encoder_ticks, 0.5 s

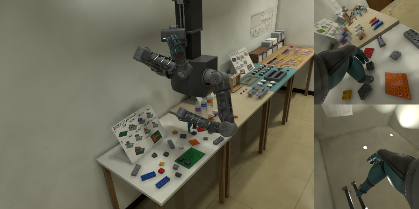R joints 127 -7 -97 93 -25 -96 -31, 396 159 1603, 11 -41 91, 63 73 25, 96, tips 15 -12 123, 21 106 124, 4 106 125, -13 107 122. L joints 22 30 -84 126 63 -94 -83, 76 36 826, 0 0 -100, 100 9 0, 52, tips 15 -13 124, 23 -80 125, 6 -80 125, -10 -40 66. Torso joints 401. Base. Camera 1350 999 1862, -62 -64 -44, -68 73 -11
3488,1967,942,3111,1764,954,1692,96,15,-12,123,21,106,124,4,106,125,-13,107,122,2302,2387,1092,3481,2761,977,1107,52,15,-13,124,23,-80,125,6,-80,125,-10,-40,66,401,0,0,2048

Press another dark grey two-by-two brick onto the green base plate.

3488,1967,942,3111,1764,954,1692,96,15,-12,123,21,106,124,4,106,125,-13,107,122,2304,2316,1016,3446,2736,937,1071,52,15,-13,124,23,-80,125,6,-81,125,-10,-40,66,401,0,0,2048
